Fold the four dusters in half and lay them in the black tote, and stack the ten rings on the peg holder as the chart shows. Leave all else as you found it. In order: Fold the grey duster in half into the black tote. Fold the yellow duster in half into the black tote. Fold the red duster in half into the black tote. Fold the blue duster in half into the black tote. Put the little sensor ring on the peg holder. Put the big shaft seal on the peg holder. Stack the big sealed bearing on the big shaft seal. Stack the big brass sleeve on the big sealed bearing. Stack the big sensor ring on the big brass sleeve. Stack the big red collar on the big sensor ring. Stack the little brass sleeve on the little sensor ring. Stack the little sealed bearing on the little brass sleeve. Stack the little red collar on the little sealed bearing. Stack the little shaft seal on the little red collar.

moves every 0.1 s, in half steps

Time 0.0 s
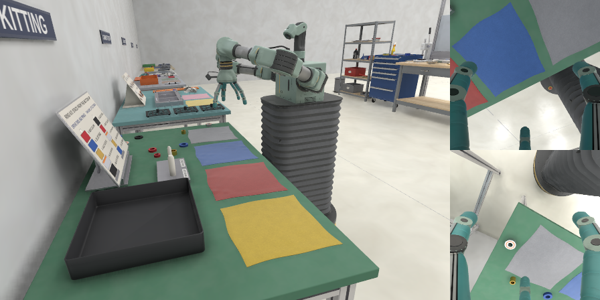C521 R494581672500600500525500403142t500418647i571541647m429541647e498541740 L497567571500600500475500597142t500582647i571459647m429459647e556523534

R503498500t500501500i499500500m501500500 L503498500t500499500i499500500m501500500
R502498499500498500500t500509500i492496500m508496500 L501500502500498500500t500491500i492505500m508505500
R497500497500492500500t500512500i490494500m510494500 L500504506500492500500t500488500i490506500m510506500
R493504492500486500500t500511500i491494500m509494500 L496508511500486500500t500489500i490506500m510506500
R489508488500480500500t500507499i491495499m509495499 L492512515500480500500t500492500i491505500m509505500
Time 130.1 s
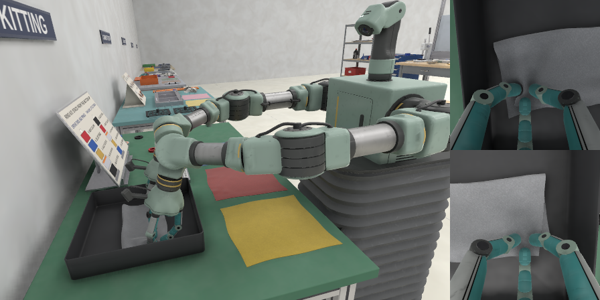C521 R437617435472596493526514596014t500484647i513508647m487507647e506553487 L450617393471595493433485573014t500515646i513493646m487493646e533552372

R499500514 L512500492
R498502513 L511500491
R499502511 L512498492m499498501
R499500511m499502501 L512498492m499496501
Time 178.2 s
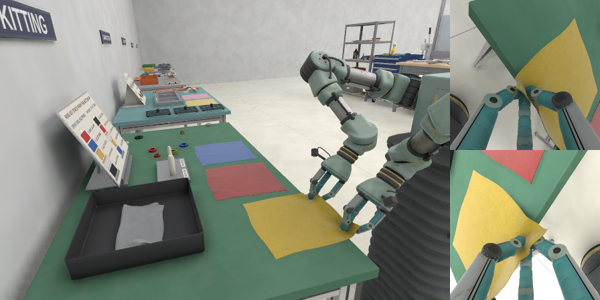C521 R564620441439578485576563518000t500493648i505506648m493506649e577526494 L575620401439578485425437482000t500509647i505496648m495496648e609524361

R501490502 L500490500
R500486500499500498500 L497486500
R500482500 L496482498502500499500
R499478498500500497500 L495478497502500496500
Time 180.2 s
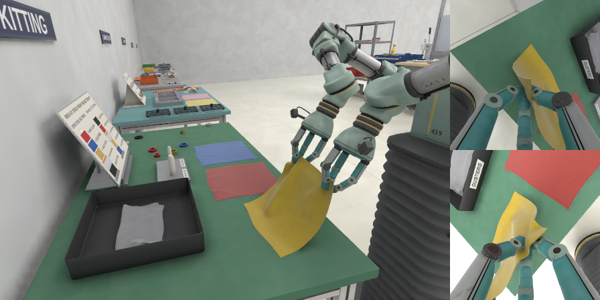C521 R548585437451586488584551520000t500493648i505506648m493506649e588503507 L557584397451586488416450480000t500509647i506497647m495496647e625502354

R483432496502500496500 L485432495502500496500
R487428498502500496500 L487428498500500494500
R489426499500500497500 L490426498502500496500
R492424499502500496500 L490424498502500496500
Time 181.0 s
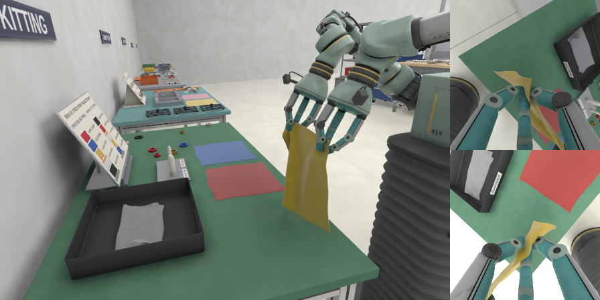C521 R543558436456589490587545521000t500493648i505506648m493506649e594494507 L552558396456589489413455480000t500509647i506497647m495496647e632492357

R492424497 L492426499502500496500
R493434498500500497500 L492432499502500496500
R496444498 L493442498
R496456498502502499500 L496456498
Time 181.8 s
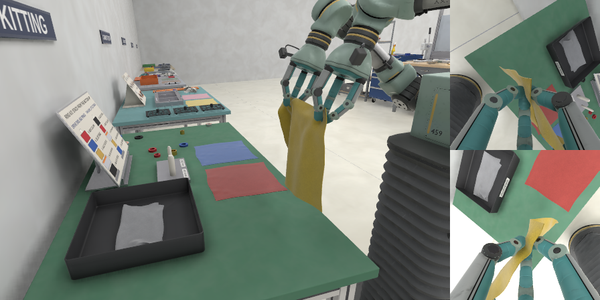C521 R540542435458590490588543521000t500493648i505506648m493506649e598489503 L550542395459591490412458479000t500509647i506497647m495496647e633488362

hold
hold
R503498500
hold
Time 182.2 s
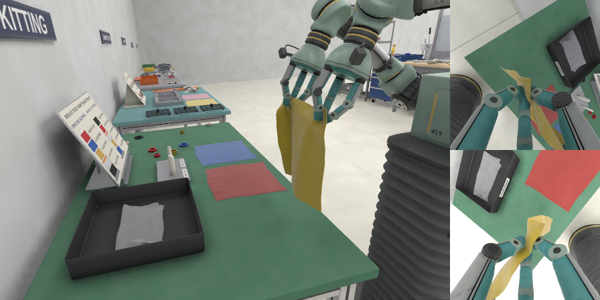C521 R540542435458590490588543521000t500493648i505506648m493506649e598489503 L550542395459591490412458479000t500509647i506497647m495496647e633488362

hold
hold
hold
hold
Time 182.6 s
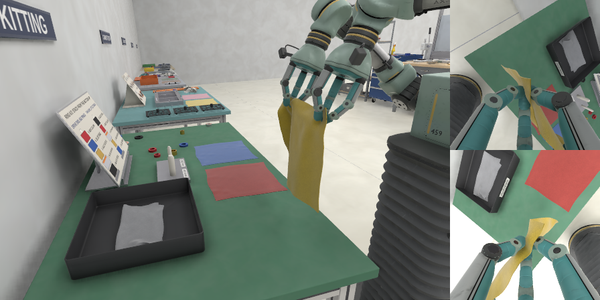C521 R540542435458590490588543521000t500493648i505506648m493506649e598489503 L550542395459591490412458479000t500509647i506497647m495496647e633488362

hold
hold
hold
hold
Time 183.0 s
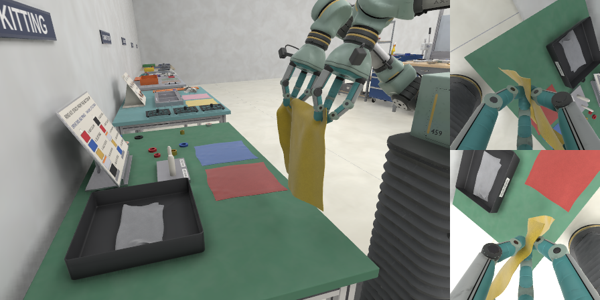C521 R540542435458590490588543521000t500493648i505506648m493506649e598489503 L550542395459591490412458479000t500509647i506497647m495496647e633488362

hold
hold
hold
hold
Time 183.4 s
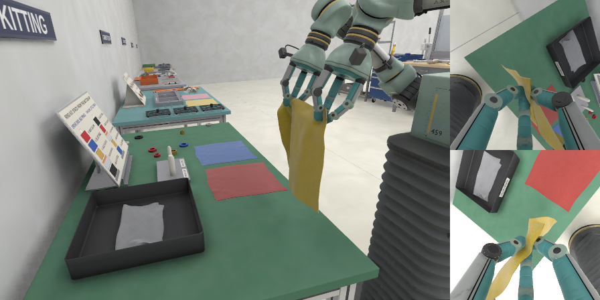C521 R540542435458590490588543521000t500493648i505506648m493506649e598489503 L550542395459591490412458479000t500509647i506497647m495496647e633488362

hold
hold
hold
hold
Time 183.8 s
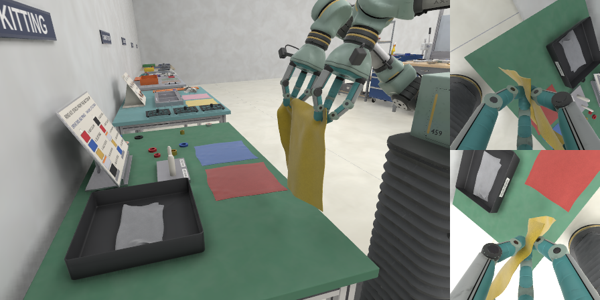C521 R540542435458590490588543521000t500493648i505506648m493506649e598489503 L550542395459591490412458479000t500509647i506497647m495496647e633488362

hold
hold
hold
hold
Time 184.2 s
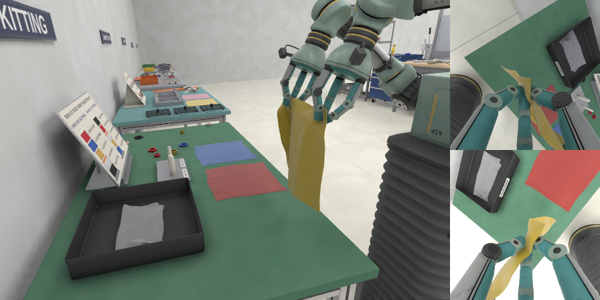C521 R540542435458590490588543521000t500493648i505506648m493506649e598489503 L550542395459591490412458479000t500509647i506497647m495496647e633488362

hold
hold
hold
hold
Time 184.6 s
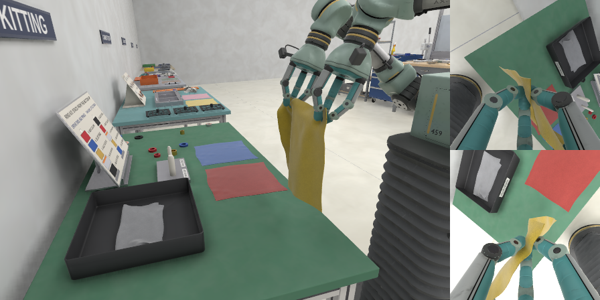C521 R540542435458590490588543521000t500493648i505506648m493506649e598489503 L550542395459591490412458479000t500509647i506497647m495496647e633488362

hold
hold
hold
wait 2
B502499500
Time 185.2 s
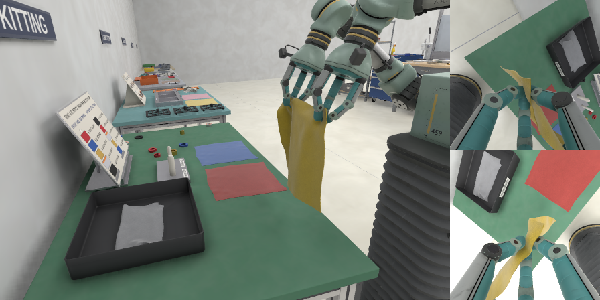C521 R540542435458590490588543521000t500493648i505506648m493506649e598489503 L550542395459591490412458479000t500509647i506497647m495496647e633488362

B507497500
B516494500
R497502503499500498500 B524490501
R491504502 B532487501
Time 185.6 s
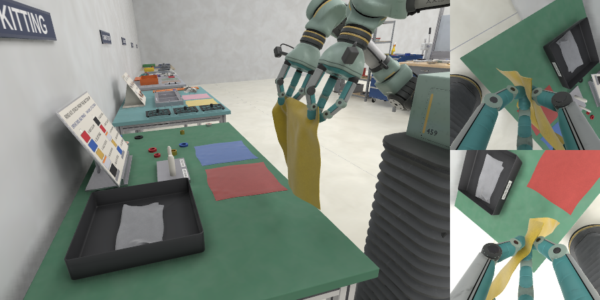C521 R535541435458590490588543521000t500493648i505506648m493506649e591490504 L544541396459590490412457479000t500509647i506497647m495496647e626488363

B538484501
B544482500
B547480500
L507494502500500500500 B550479501
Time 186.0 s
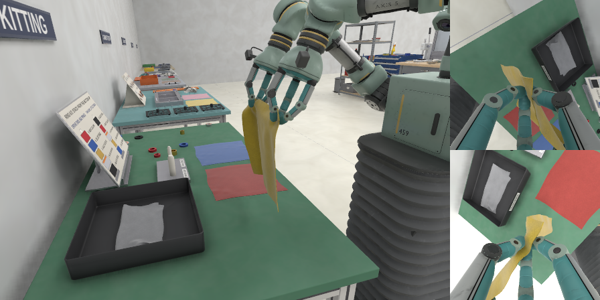C521 R514542438459591490588542521000t500493648i505506648m493506649e572490507 L524542399459591490412458479000t500509647i506497647m495496647e607488366

B551479501
B550479501
B548480501
B546481501
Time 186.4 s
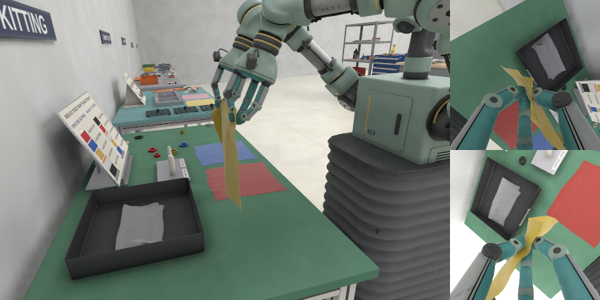C521 R491542442459591490588542521000t500493648i505506648m493506649e549489510 L501542402459591490412458479000t500509647i506497647m495496647e585488369

L506496500 B541483500
B535486500
B528489500
B521491501
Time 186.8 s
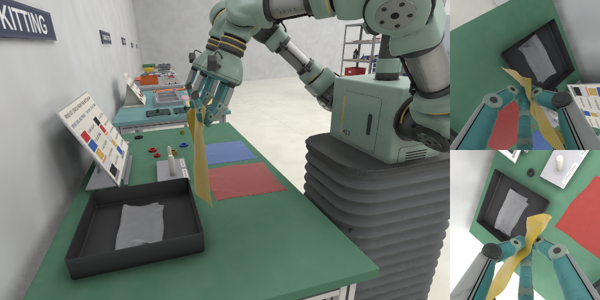C521 R474542444459591489588542521000t500493648i505506648m493506649e533489513 L484542405460591490412458479000t500509647i506497647m495496647e569488371

B512495501
hold
hold
hold
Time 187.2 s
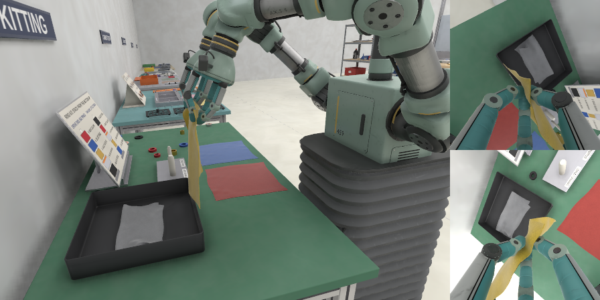C521 R472542444459591489588542521000t500493648i505506648m493506649e529489513 L482542405459591490412458479000t500509647i506497647m495496647e566488372

hold
hold
hold
hold
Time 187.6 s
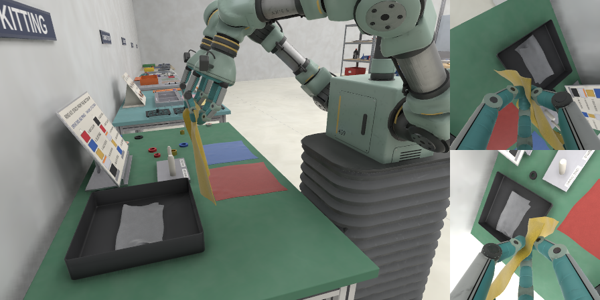C521 R471542444459591489588542521000t500493648i505506648m493506649e529490513 L481542404459591490412458479000t500509647i506497647m495496647e565488372

hold
hold
hold
hold
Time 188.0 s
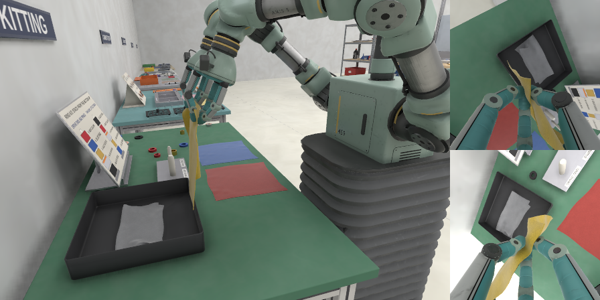C521 R472542444459591489588542521000t500493648i505506648m493506649e529489513 L482542404459591490412458479000t500509647i506497647m495496647e565488372

hold
hold
hold
hold
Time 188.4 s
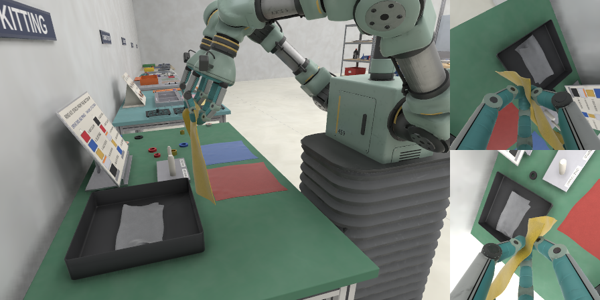C521 R472542444459591489588542521000t500493648i505506648m493506649e529489513 L481542404459591490412458479000t500509647i506497647m495496647e565488372

hold
hold
hold
hold
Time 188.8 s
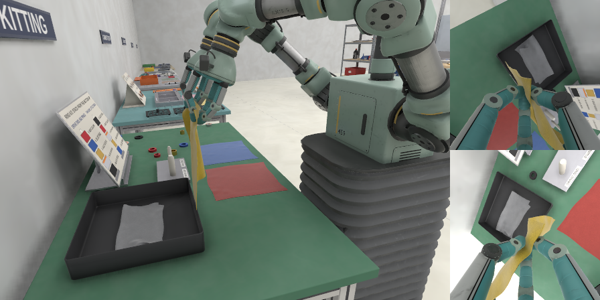C521 R472542444459591489588542521000t500493648i505506648m493506649e529489513 L482542404459591490412458479000t500509647i506497647m495496647e565488372

hold
hold
hold
hold
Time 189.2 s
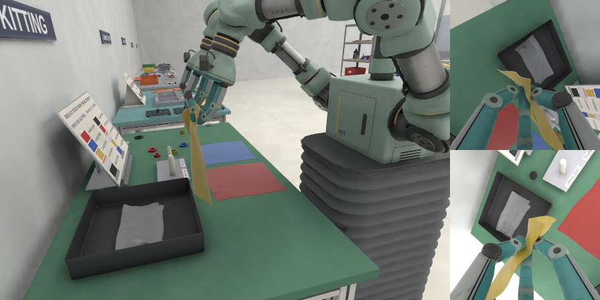C521 R472542444459591489588542521000t500493648i505506648m493506649e529489513 L481542404459591490412458479000t500509647i506497647m495496647e565488372

hold
hold
hold
hold
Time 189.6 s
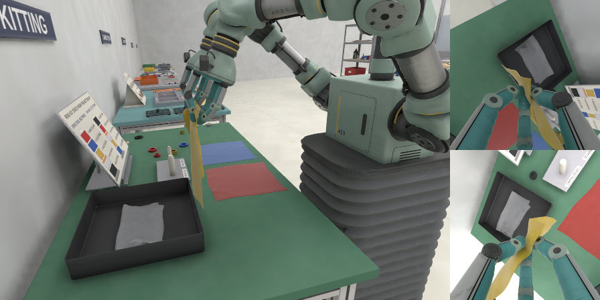C521 R472542444459591489588542521000t500493648i505506648m493506649e529489513 L481542404459591490412458479000t500509647i506497647m495496647e565488372

hold
hold
hold
hold
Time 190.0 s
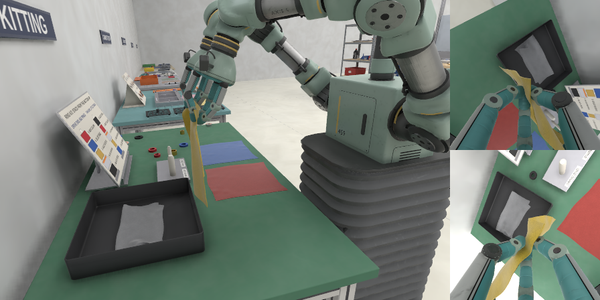C521 R472542444459591489588542521000t500493648i505506648m493506649e529489513 L481542404459591490412458479000t500509647i506497647m495496647e565488372

hold
hold
hold
hold
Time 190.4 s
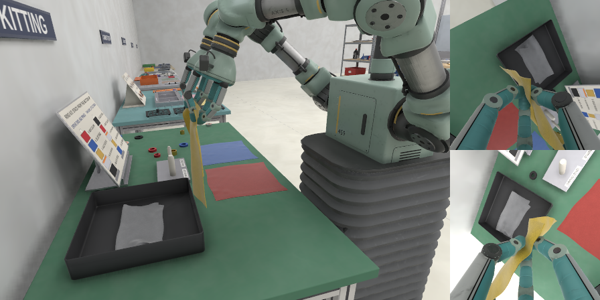C521 R472542444459591489588542521000t500493648i505506648m493506649e529489513 L481542404459591490412458479000t500509647i506497647m495496647e565488372

hold
hold
hold
hold
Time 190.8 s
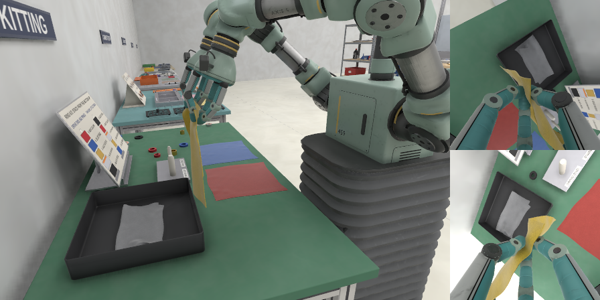C521 R472542444459591489588542521000t500493648i505506648m493506649e529489513 L481542404459591490412458479000t500509647i506497647m495496647e565488372

hold
hold
hold
hold
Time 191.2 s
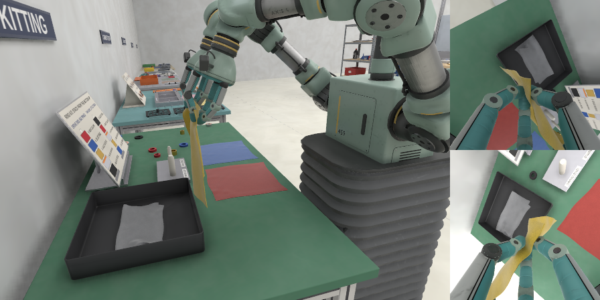C521 R472542444459591489588542521000t500493648i505506648m493506649e529489513 L481542404459591490412458479000t500509647i506497647m495496647e565488372

hold
hold
hold
R500498500 L499498498
R495498497 L495498497
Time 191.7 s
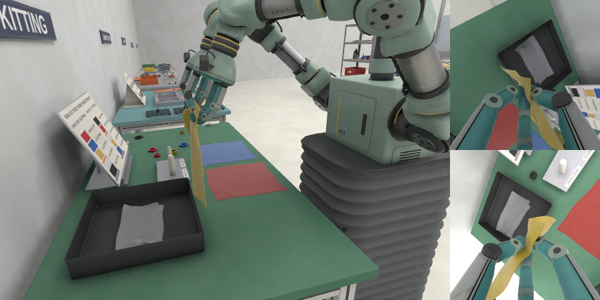C521 R472542444459591489588542521000t500493648i505506648m493506649e529489513 L481542404459591490412458479000t500509647i506497647m495496647e565488372

R489498494500500503500 L489498496500500503500
R483498493 L483498493
R479498491 L478498490
R475498490500500503500 L474498488500500503500
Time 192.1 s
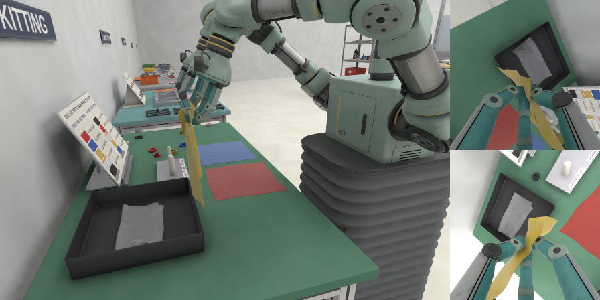C521 R468542443458590489588543521000t500493648i505506648m493506649e528491511 L478542403458590490412457479000t500509647i506497647m495496647e563489372

R471498488 L472498490498500504500
R471496488498502504500 L471498488
R471498488498502504500 L471496488498502504500
R474498488500500506500 L471498488
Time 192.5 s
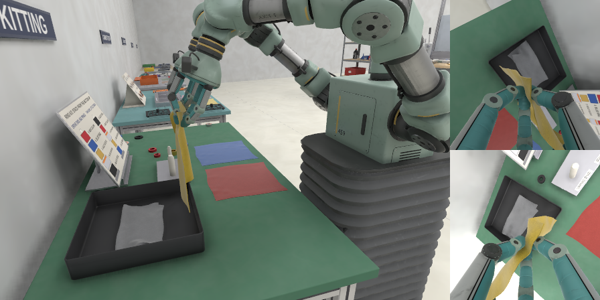C521 R463542440456589489587545520000t500493648i505506648m493506649e526493507 L472542401457589489413455479000t500509647i506497647m495496647e560492374

R472502490 L472502490500500506500
R475504490498500504500 L475506490
R476512491498500504500 L478512493
R481514493 L479516494500500503500
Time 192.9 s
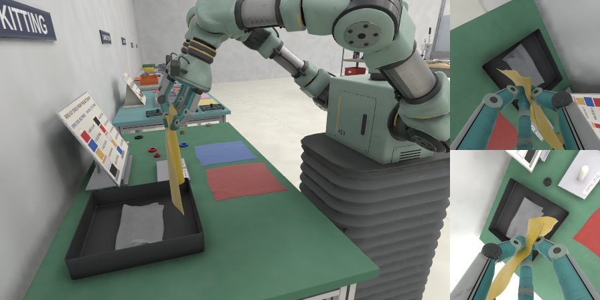C521 R457543438454588489586547520000t500493648i505506648m493506649e524495504 L467543399455589489414453479000t500509647i506497647m495496647e557494375

R482522495500500503500 L480520496498502504500
R483524496500500503500 L483524496498502504500
R485528498498500504500 L485528495498500504500
R485528498498500504500 L485528495
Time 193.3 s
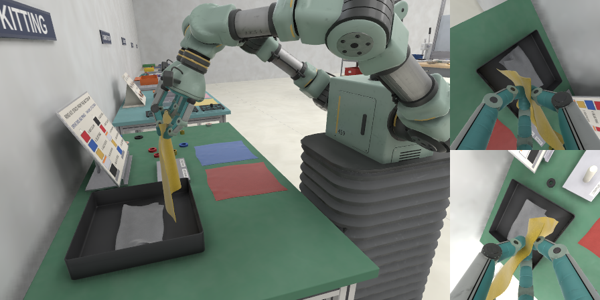C521 R453548437453587489585549520000t500493648i505506648m493506649e522498502 L462548398453587489415451480000t500509647i506497647m495496647e555498374

R485528498498500504500 L485528495498500504500
R483526496 L485528498
R486524496500500503500 L487524498500500503500
R489520496500500503500 L490520498500500503500
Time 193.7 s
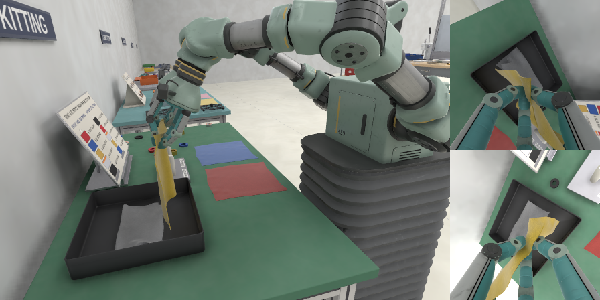C521 R450554436451586488584550520000t500493648i505506648m493506649e519502502 L459554397451587488416450481000t500509647i506497647m495496647e552501374

R493514498 L492514497
R497510500500502503500 L496510498500500503500
hold
R501500502
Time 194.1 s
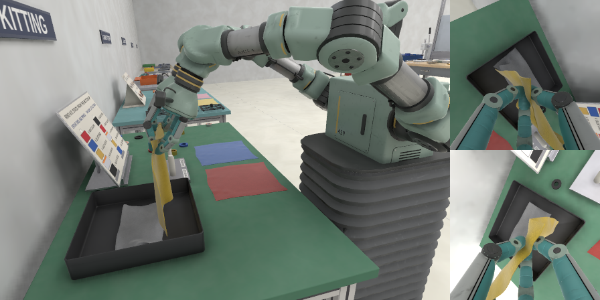C521 R448556436450586488583552520000t500493648i505506648m493506649e519503501 L457556396450586488416449481000t500509647i506497648m495496647e551502373

hold
hold
hold
hold
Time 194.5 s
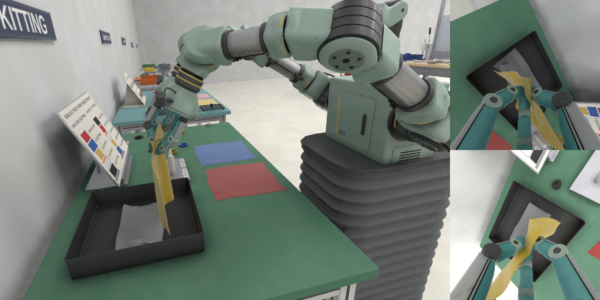C521 R448556436450586488583552519000t500493648i505506648m493506649e518503501 L457556396450586488416449480000t500509647i506497648m495496647e551502373

hold
hold
hold
hold
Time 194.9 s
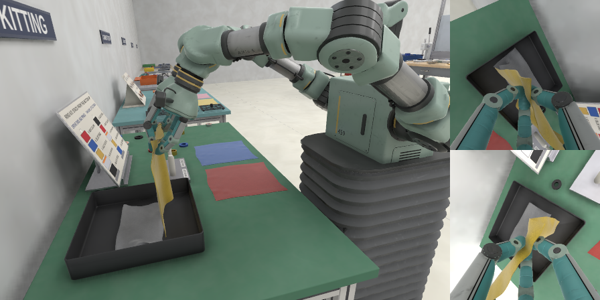C521 R448556436450586488583552519000t500493648i505506648m493506649e518503501 L457556396450586488416449480000t500509647i506497648m495496647e551502373

hold
hold
hold
hold
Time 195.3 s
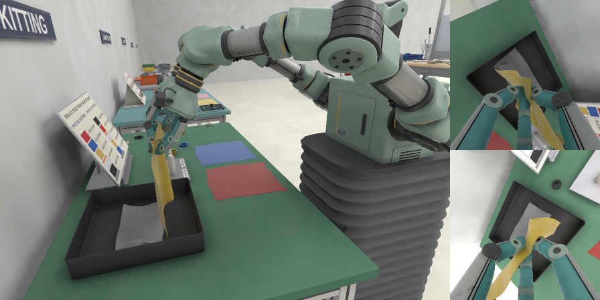C521 R448556436450586488583552519000t500493648i505506648m493506649e518503501 L457556396450586488416449480000t500509647i506497648m495496647e551502373

hold
hold
hold
hold
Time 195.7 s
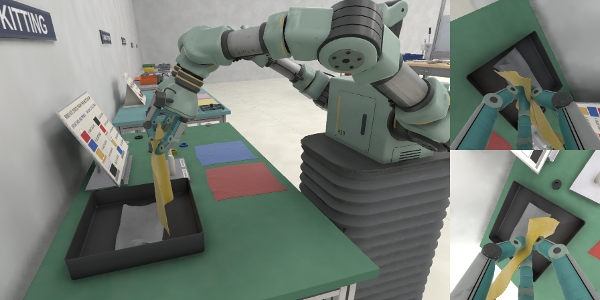C521 R448556436450586488583552519000t500493648i505506648m493506649e518503501 L457556396450586488416449480000t500509647i506497648m495496647e551502373

hold
hold
hold
hold
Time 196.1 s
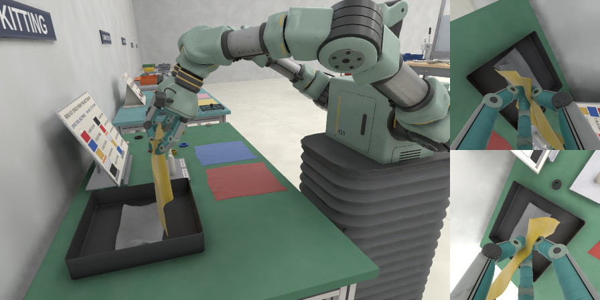C521 R448556436450586488583552519000t500493648i505506648m493506649e518503501 L457556396450586488416449480000t500509647i506497648m495496647e551502373

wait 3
R500498500 L500498500
R496500498 L496500498500500503500
R492504497498498501500 L490504498
R489506496500498503500 L489506496500500503500
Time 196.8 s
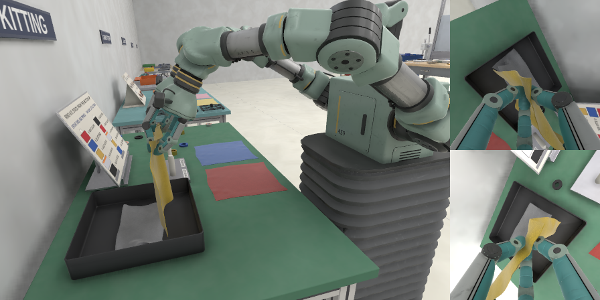C521 R447557436449585488583552520000t500493648i505506648m493506649e518504501 L456557396449585488417448480000t500509647i506497648m495496647e551503373

R485506498498500504500 L483506496498500504500
R480508496500500506500 L480506496498500507500
R478510496498500507500 L478510496498500507500
R478514496498500507500 L479512494498500507500
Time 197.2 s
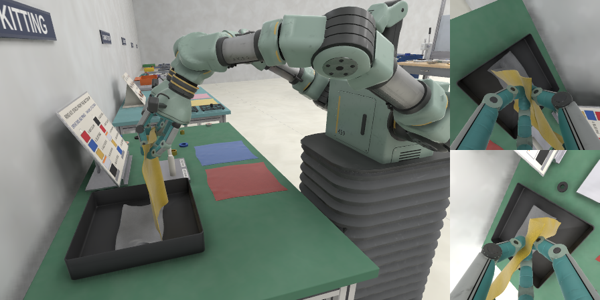C521 R443559435447584487581555520000t500493648i505506648m493506649e517506499 L452559395447584487419445481000t500509647i506497648m495496647e549506374

R478514496498500507500 L479514494498500507500
R478516496498500507500 L479516494498500507500
R478518496498500507500 L478520496498500507500
R478520496497500508500 L478520496499500508500
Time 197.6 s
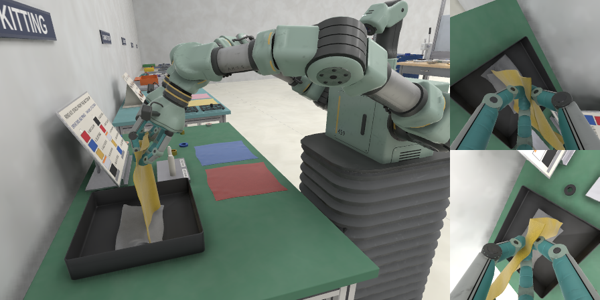C521 R438562434443581487579558519000t500493648i505506648m493506649e515510498 L447562394443581486421442481000t500509647i506497648m495496647e547509375

R478522496497500508500 L479520494499500508500
R480520496498500507500i479485483 L479520494498500507500
R480520496498500507500 L479520494497500508500
R480520496499500508500 L480520496498500507500
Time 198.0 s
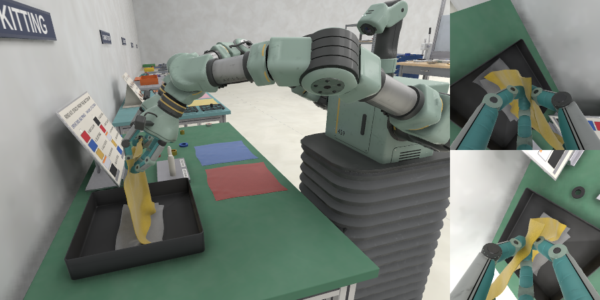C521 R433566432440579485577562518000t500493648i505506648m493506649e513514497 L443566393440579486424438482000t500509647i506497648m495496647e544513375

R480520496499500508500 L480520496499500508500
R481520493498500507500 L480518496499500508500
R479522494498500507500 L480522496498500507500
R480522496498500507500 L480522496498500507500
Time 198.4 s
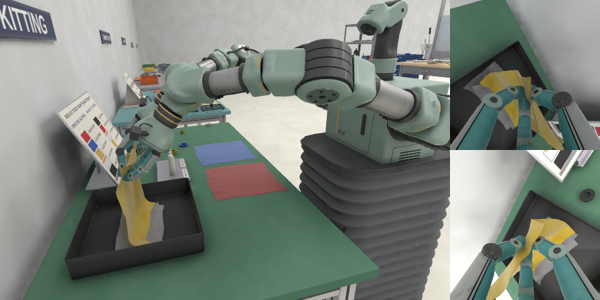C521 R429571431436576485574565518000t500493648i505506648m493507649e512518495 L438570392436576485427434482000t500509647i506497648m495496647e542517376

R480522496498500507500 L480522496498500507500
R480520496498500507500 L480522496498500507500
R480522496498500507500 L482520495498500507500
R482522497498500507500 L482522495498500507500
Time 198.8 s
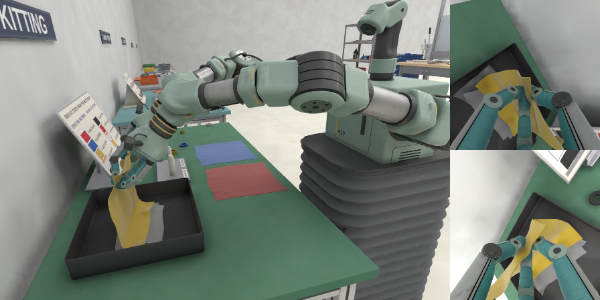C521 R424575430433573484571568517000t500493648i505506648m494507649e510522493 L434575391433573484429431483000t500509647i506497648m495496647e540521377

R482522497498500507500 L482522495498500507500
R482522495498500507500 L480522496498500507500
R480522496498500507500 L480522496498500507500
R480524496498500507500 L480522496498500507500
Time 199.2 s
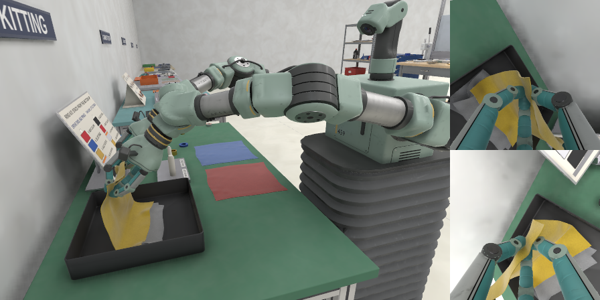C521 R420580429431570483568571516000t500493648i505506648m494507649e509527491 L429579390430570484432428484000t500509647i506497648m495496647e538526378

R482522497498500507500 L482524495498500507500
R482522497498500507500 L482522495498500507500
R480522496498500507500 L483522496498500507500
R482522495498500507500 L482520497498500507500
